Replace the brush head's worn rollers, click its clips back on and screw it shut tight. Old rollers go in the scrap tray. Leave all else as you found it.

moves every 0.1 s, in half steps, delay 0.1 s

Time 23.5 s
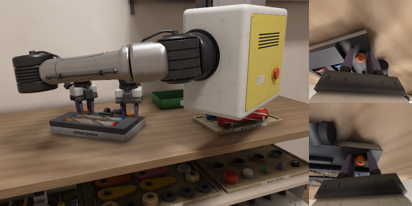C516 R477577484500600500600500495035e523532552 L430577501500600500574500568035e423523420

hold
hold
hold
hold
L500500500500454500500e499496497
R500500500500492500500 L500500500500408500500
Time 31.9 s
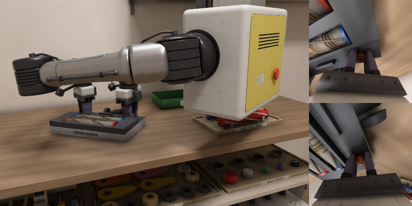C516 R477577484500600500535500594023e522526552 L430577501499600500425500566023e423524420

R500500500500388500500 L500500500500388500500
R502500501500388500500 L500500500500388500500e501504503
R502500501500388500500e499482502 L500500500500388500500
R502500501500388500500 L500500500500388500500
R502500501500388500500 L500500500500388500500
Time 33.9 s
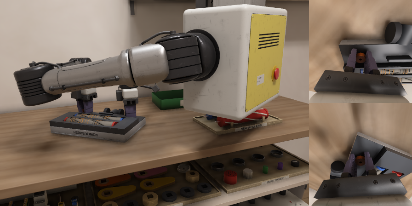C516 R477576484500600500522500402023e521517552 L430576501501600500585499447023e424530420

hold
hold
R501480506500502500500 L501480506500502500500
R504462512500508500500e510472511 L503462514500508500500e500492507
R510470533500522500500e523474524 L512470534500522500500e505482534
R517490551500532500500 L517492551500532500500
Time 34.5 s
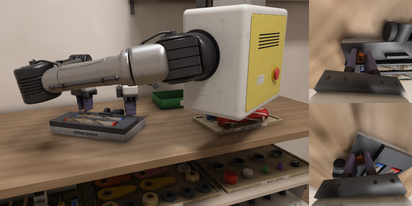C516 R478571486500600500517500401023e523513555 L431571503501600500582499443023e424528423

R523502560500536500500 L522502559500536500500
R523508557500538500500 L523508557500536500500
R518520547500532500500 L516520549500532500500
R511538535500524500500 L512536536502526501500
R507554519500514500500 L507554519502514501500
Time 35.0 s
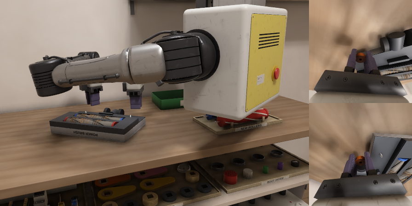C516 R483574500500600500486500401023e533516564 L436574517501600499560499420023e429529437

R504560505 L504560505
R501548498 L498550499
R498532499500498500512 L498532499500500500512
R497514501 L499514502
hold
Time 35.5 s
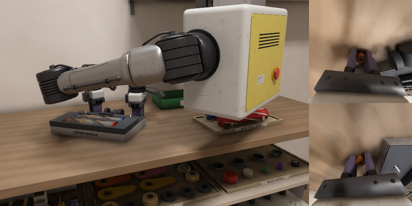C516 R483586502500600500482500402023e533522564 L436586519501600500557499418023e430535438

hold
hold
hold
hold
hold
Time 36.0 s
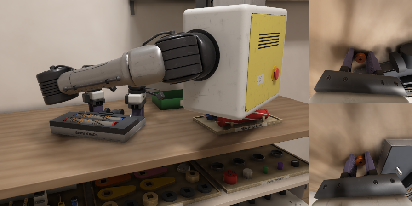C516 R483586502500600500482500402034e533522564 L436586519501600500557500418035e430535438

hold
hold
R500480500
R500456500 L500498500
R500428500e502452504 L500478500e500502500
R503416499500504500481e502444504 L500454500500500500489e494474498
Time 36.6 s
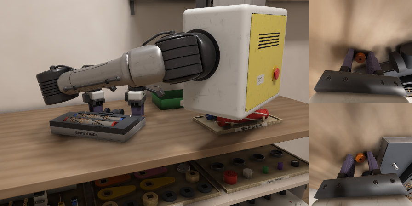C516 R483581502500600500482500402035e534520564 L436586519501600500557500418035e430535438

R516432494500514500500 L502430497500502500500e489452498
R527460487500526500500 L504420490500508500500e489452495
R537482483500532500500 L514446478500520500500
R541492484500534500500 L524478466500530500500
R542496482501536498500 L529496459498536499500
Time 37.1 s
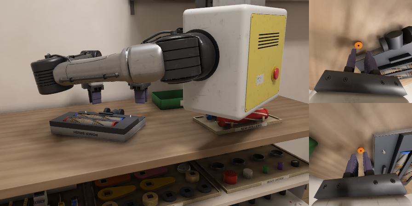C516 R489566499499600500463500407016e536510566 L438570516500600500548500412024e427526434

R541496481501536498500 L527500458498538499500
R541496481500534500500 L524502458500538500500
R540496483498534499500 L526502460500536500500
R540496483498536499500 L528502461500536500500
R541498481500536500500 L526500460500538500500
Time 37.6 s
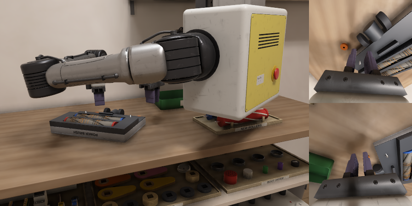C516 R501565494500600500435500424016e537510567 L446570505500600500516500401024e425527425

R540498483500534500500 L526500460500536500500e494496472
R540496483500534500500 L526500460498536499500e494494472
R536496485500532500500 L526500460498536499500e494494472
R529498488501534498500 L525502461500536500500
R517498492499560497500e498492499 L523502465500532500500
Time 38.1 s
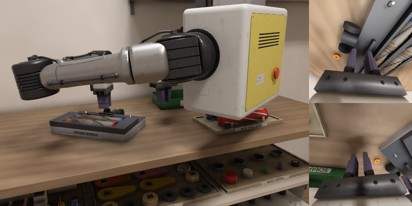C516 R511565490499600500415500448016e537509567 L453570494500600500481500402024e423526417

R507498497498590499500e502494501 L518500471500526500500
R500500500500606500500 L511500483500516500500
R499500502500610500500
R499500502500610500500
R500500500500610500500
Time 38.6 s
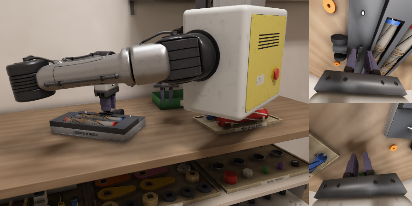C516 R512564489500600500402500521016e537509567 L456570489500600500466500406024e423526414

R500500500500610500500
R500500500500610500500
R500500500500610500500
R500502500500610500500
R500500500500610500500
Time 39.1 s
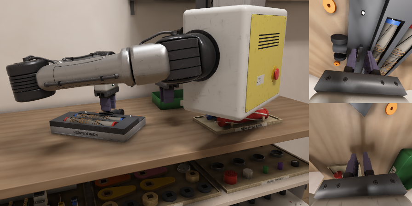C516 R512564489500600500477500597016e537511567 L456570489500600500466500406024e423526414

R500500500500602500500e500496500
R500500500500564500500
R500500500500524500500
hold
hold
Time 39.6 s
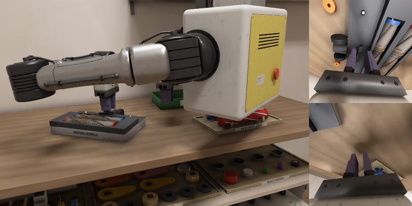C516 R512564489500600500535500594016e537510567 L456570489500600500466500406024e423526414

L491508504
L483516508
L483526508
L490530505
L494526501
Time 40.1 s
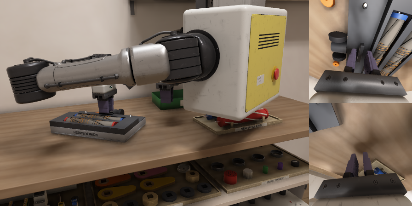C516 R512564489500600500535500594016e537510567 L453574490500600500466500406024e423529414

L497518501
hold
L500502500
L500500500500500500476
hold
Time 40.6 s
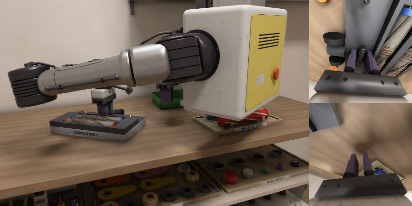C516 R512564489500600500535500594016e537510567 L453577490500600500466500406024e423530414

hold
hold
hold
hold
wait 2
L500490500
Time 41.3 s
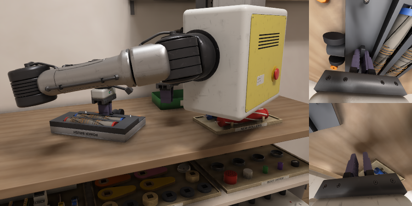C516 R512564489500600500535500594016e537510567 L453577490500600500466500406009e423530414

L500478500
L500466500
L499456497
L490444486
L479438470
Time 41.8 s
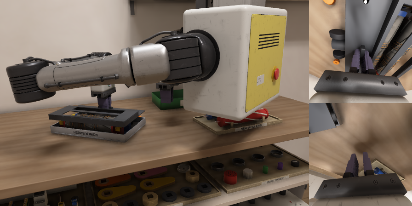C516 R512564489500600500535500594016e537510567 L452568489500600500466500406009e422525413

L462456445
L449484424e497480412
L443498414
L441500415
L441500415
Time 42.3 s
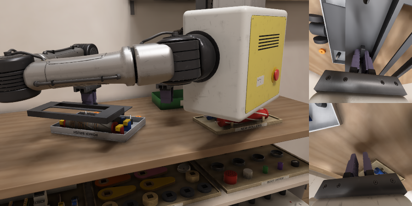C516 R512564489500600500535500594016e537510567 L439562470500600500466500406009e423521390

L441500415
L442500416
L446506421
L461528442e521496445
L477550466
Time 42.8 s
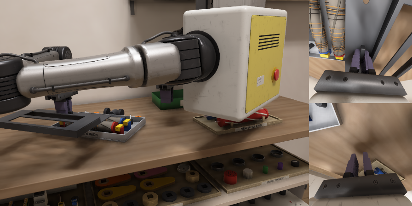C516 R512564489500600500535500594016e537510567 L425565449501600500466500406009e429520368

L489564488499500502500
L497570498
L500562500
L500552500
L500538500
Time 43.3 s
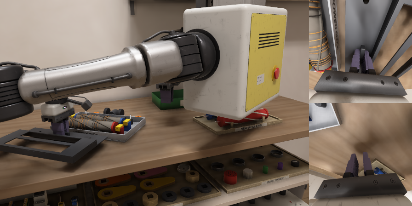C516 R512564489500600500535500594016e537510567 L424581447500600500466500406009e430525367

L500526500500500500515
L500512500
hold
hold
L502500501
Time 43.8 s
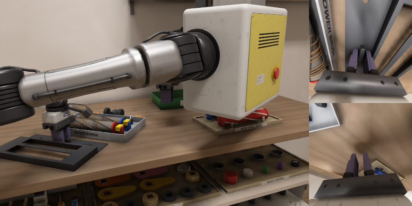C516 R512564489500600500535500594016e537510567 L424585447500600500466500406024e430526367

hold
hold
hold
L500474500
L499448502500502500515
L497424508500504500500
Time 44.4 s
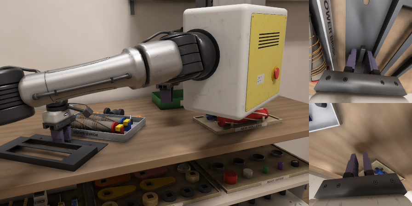C516 R512564489500600500535500594016e537510567 L424581448500600500466500406024e430525367

R496500500 L496420517500510500500
R475500498501500503500 L497446538500522500500e485484535
R451502495502500508500 L495482556500534500500e479490555
R422504493506500513500 L494500565500540500500e479500563
R399504490507500519500 L492504564500540500500
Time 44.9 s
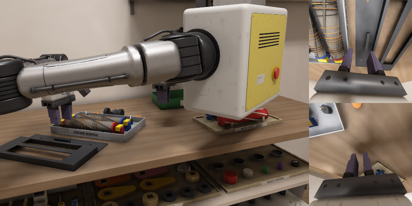C516 R505565488496600501535500594016e533510564 L423568457500600500448500415039e426521377

R388502486507500519500 L492504564499538502500
R388504486507500519500 L492504564499538502500
R387504487506500520500 L494504565500540500500
R386504489508500521500 L494504565500540500500
R387502487508500521500 L494504565500538500500
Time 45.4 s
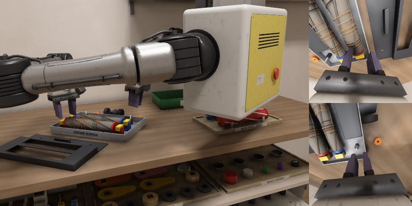C516 R475566485479598508535500594016e521511552 L421569474500600499420499439039e422523395

R387502487508500521500e460500448 L493502562500538500500
R387502487506498520500e462496447 L494502553502534501500
R393502489507498519500 L495502544502534501500
R417502489506500516500 L498502525500556500500
R442502491504500512500 L499500509500584500500e500492507
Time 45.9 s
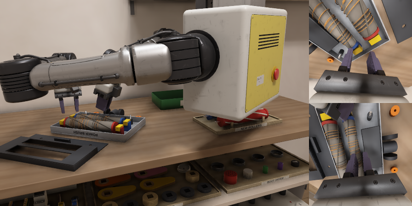C516 R446567482463592514535500594016e512511539 L419570489500600500404499471039e422524407

R469500497 L500500500500598500500e499490497
L500500500502602501500
L502500501502602501500
L501500498500602500500
L501500498500602500500e499492497
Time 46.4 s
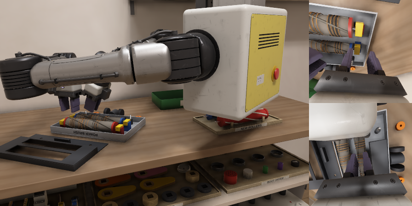C516 R441567481460590515535500594016e510511537 L419570489499600501418499558039e422523407

L498500499500602500500
L499500502499602502500
R500502500 L500502500500602500500
L502500501500602500500
L500500500500594500500e499492497
